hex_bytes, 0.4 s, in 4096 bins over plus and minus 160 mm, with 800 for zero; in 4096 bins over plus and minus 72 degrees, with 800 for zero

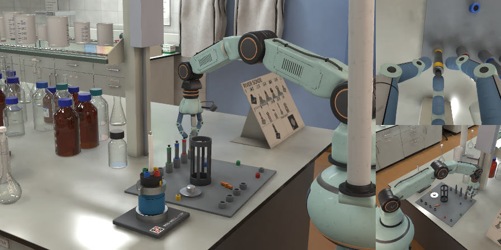R 15 543 1781, 1 100 -1, -74 0 -67, 25, tips 0 -20 147, 18 10 146, -18 10 147. Base. Camera 1446, 0 27 96, 100 -1 0

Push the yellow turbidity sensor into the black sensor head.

800800800800800800EB18008718017BF7E17FB8577D3800800800800
